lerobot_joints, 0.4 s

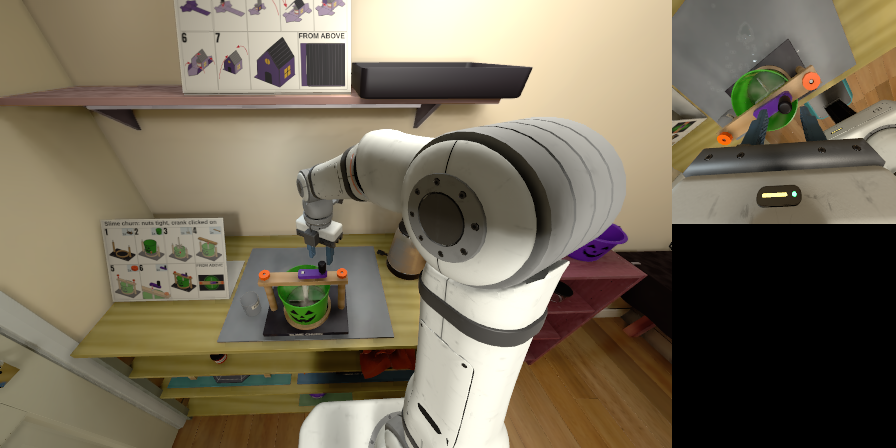R joints -24 7 113 0 61 -125, 450 169 276, 0 -1 -100, -52 -85 0, 46. Torso joints 544. Base. Camera 10 146 728, 79 -3 -61, -4 -100 0
{"j1.pos": -23.6, "j2.pos": 6.7, "j3.pos": 112.6, "j4.pos": -0.3, "j5.pos": 60.8, "j6.pos": -125.0, "grip.pos": 42, "t1.pos": 543.7, "forward.pos": 0.0, "left.pos": 0.0, "turn_left.pos": 0.0}

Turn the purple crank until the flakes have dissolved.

{"j1.pos": -23.6, "j2.pos": 9.1, "j3.pos": 115.9, "j4.pos": -0.4, "j5.pos": 55.1, "j6.pos": -124.9, "grip.pos": 42, "t1.pos": 543.7, "forward.pos": 0.1, "left.pos": 0.0, "turn_left.pos": 0.0}
